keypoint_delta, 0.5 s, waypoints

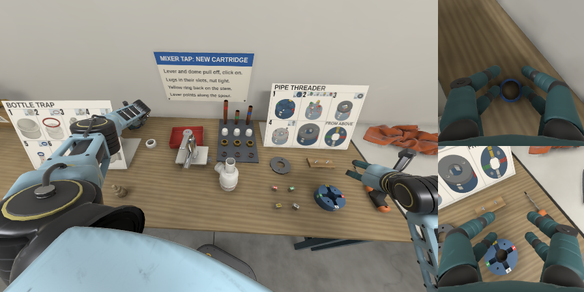R 478 425 238, 39 70 60, 84 0 -54, 46, tips 19 -31 131, 19 31 131, -19 31 131, -19 -31 131. L -485 558 644, -58 71 41, 58 0 82, 30, tips 19 23 131, 19 -23 131, -19 -26 132, -19 25 132. Base. Head 25 50. Camera 1436, 0 77 64, 100 0 0

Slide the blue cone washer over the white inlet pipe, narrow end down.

R499500501504500497497500502t500500500i500500500m500501500r500499500 L500484500503500505498500498t500500500i500500501m500515496r500486496 B500500500 E500500
